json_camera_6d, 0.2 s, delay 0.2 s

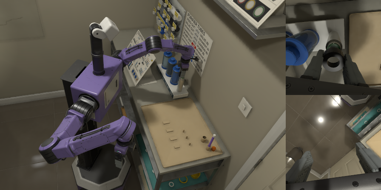R -86 273 1075, -7 69 72, 34 -66 67, 94. L 292 -158 1791, -7 69 72, 2 72 -69, 43. Base. Camera 1366, 7 -69 -72
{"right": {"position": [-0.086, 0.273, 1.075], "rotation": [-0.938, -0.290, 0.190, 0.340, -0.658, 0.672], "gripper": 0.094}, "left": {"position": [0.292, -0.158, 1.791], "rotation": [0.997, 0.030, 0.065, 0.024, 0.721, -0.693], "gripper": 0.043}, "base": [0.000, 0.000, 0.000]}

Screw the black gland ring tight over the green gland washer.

{"right": {"position": [-0.086, 0.273, 1.075], "rotation": [-0.938, -0.290, 0.190, 0.340, -0.658, 0.672], "gripper": 0.094}, "left": {"position": [0.301, -0.155, 1.794], "rotation": [0.997, 0.030, 0.064, 0.023, 0.721, -0.693], "gripper": 0.033}, "base": [0.000, 0.000, 0.000]}
